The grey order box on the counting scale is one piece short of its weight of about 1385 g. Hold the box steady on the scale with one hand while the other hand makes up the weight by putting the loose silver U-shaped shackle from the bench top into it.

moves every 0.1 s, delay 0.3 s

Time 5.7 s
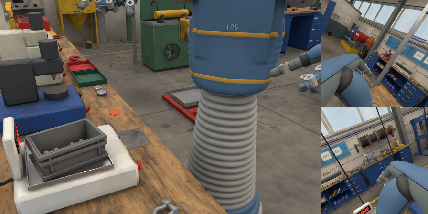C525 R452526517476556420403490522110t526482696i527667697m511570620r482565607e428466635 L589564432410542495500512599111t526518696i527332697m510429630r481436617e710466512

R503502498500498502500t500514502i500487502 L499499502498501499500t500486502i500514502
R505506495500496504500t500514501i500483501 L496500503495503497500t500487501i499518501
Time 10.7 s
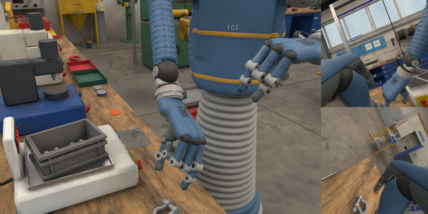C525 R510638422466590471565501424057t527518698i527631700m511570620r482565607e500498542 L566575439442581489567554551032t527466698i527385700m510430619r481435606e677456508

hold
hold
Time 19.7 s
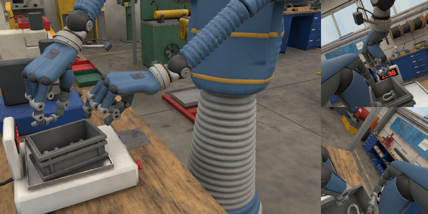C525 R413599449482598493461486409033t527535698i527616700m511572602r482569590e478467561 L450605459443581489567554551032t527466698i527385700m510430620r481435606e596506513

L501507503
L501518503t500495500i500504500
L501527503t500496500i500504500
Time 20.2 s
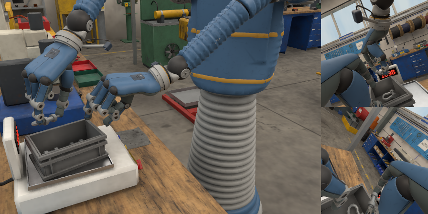C525 R414599449482598492461486409033t527535698i527616700m511572602r482569590e478467561 L449607459443581489567554551026t526461698i527388700m510430619r481435606e595507513

L503528503t500496500i500504500
L503519503t500496500i500504500
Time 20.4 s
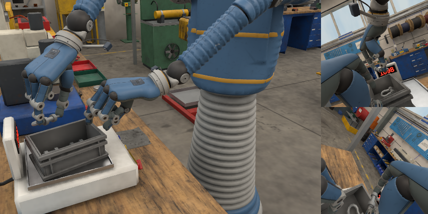C525 R413599449482598492461486409033t527535698i527616700m511572602r482569590e478467561 L449612459443582489567554551023t526459698i528390700m510430619r481435606e595511513

Lt500496500i500505500
L502502503t500496500i501505500
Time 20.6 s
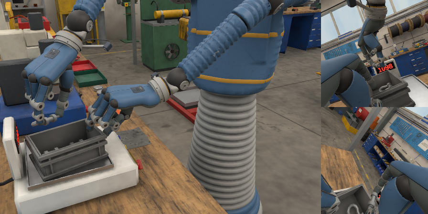C525 R413599449482598492461486409033t527535698i527616700m511572602r482569590e478467561 L449618459443582490567554551020t527457698i528392700m510430619r481435606e595517513

Lt500496500i501505500
Lt499496500i500505500
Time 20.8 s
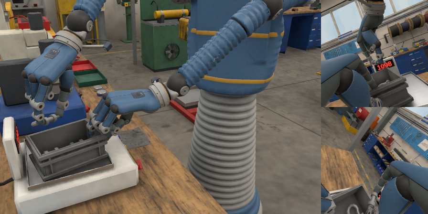C525 R413599449482598492461486409033t527535698i527616700m511572602r482569590e478467561 L449622459443581489567554551016t527454698i528394700m510430619r481435606e595522514

Lt500496500i500505500
Lt500496500i500505500
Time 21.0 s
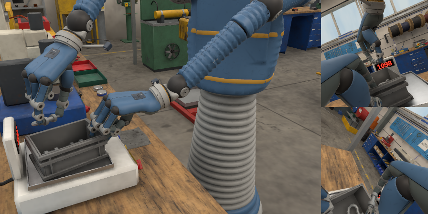C525 R414599449482598492461486409033t527535698i527616700m511572602r482569590e478467561 L449622459442581489567554551012t527452698i529398700m510430619r481435606e595523514

L502496504t500496500i500505500
Lt500496500i501505500
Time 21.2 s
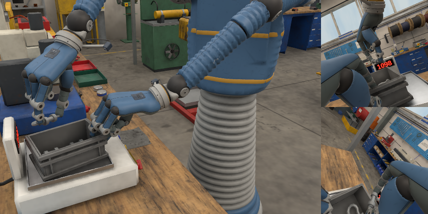C525 R413599449482598493461486409033t527535698i527616700m511572602r482569590e478467561 L449623459443581489567554551008t526449698i529401700m510430619r481435606e595523514

Lt500496500i501505500
R503497501 Lt500496500i500501500
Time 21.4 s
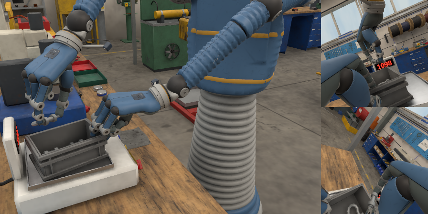C525 R413599449482598493461486409033t527535698i527616700m511572602r482569590e478467561 L449623459443581489567554551004t527447698i529404700m510430619r481435606e595523514

R507497503 Lt500496500
R513498505 Lt500496500
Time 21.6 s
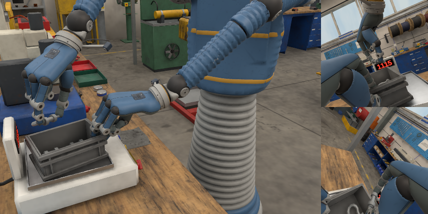C525 R413599449482598493461486409033t527535698i527616700m511572602r482569590e478467561 L449623459443581489567554551000t527444698i529406700m510430619r481435606e595523514

R523503508 Lt500496500
R530512510 Lt500496498i501507498
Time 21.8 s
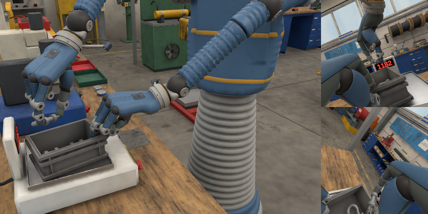C525 R414599449482598492461486409033t527535698i527616700m511572602r482569590e478467561 L449623459443581489567554551000t527442698i529406701m510430619r481435606e595523514

R526531508 Lt501485495i503519494m500500496r500500496
R517547505t504534492m500500499 Lt502474490i505530489m501501495r500500495
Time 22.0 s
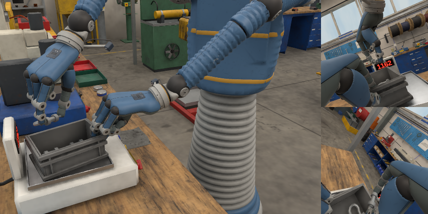C525 R415599450482598492461486409033t527535698i527616700m511572602r482569590e479466561 L449623459443581489567554551000t527440698i529406701m510430620r481435606e595523514

R507553503 Lt503471488i506531487m501501495r500500495
R502548502 Lm500500495r500500495
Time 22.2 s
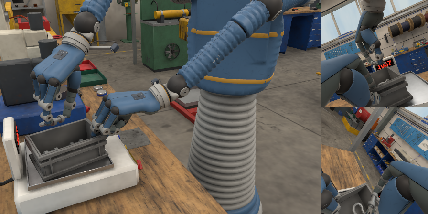C525 R420601451482598492462485409033t527535698i527616700m511572602r482569590e482465560 L449623459443581489567554551000t527438697i529407700m510430619r481435606e595523514

R501535501 Lm500500495r500499495
R502524501 Lm500500495r500499496
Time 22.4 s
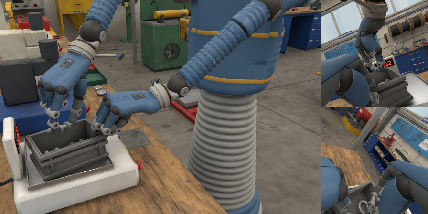C525 R423610452482598492462486409033t528535698i527616700m511572601r482569590e485468556 L450623460443581489567554551000t527437697i530409700m511431615r481435602e594523514

R503516502 Lt500472489m500500495r500499496
R503510501 Lm500500495r500499496
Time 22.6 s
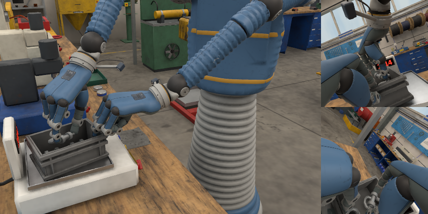C525 R423619452482598493461486409033t528535698i527616700m511572601r482569590e485475554 L450623459443582489567553552000t529437697i534410700m511431612r481435599e594523514

R503506502 Lm500500495r500499496
hold
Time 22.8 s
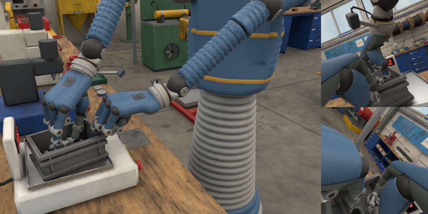C525 R422623452482598493461486409033t528535698i527616700m511572601r482569590e484479552 L450623459444582489567553552000t530437697i534410700m511431609r481434596e594522514

Lm500498497r500498497
hold
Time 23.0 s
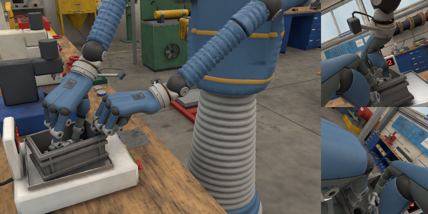C525 R423625452482598493462486409033t528535698i527616700m511572601r482569590e485481551 L450623459444582490567553552000t530437697i534410700m511431606r481433593e594523514

R502499501
hold
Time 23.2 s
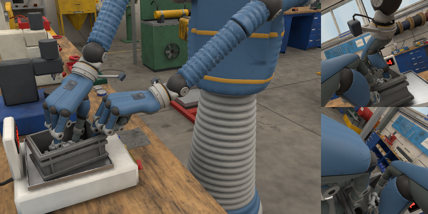C525 R423625452482598493462486409032t528535698i527616700m511572601r482569590e485482551 L450623459444582490567553552000t530437697i534410700m511431603r481433592e594523514

Rt501517497i502483497
Rt500499500i500500501
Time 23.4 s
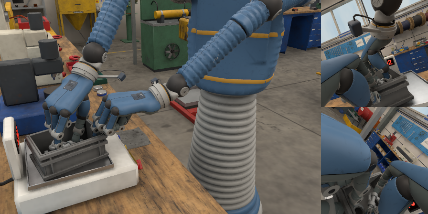C525 R423626452482598493462486409032t528536698i527616700m511572601r482569590e485482551 L450623459444582489567553552000t530437697i534410700m511429602r481431590e594523514

R502497501t500498500i500502500
Rt500497500i500502500
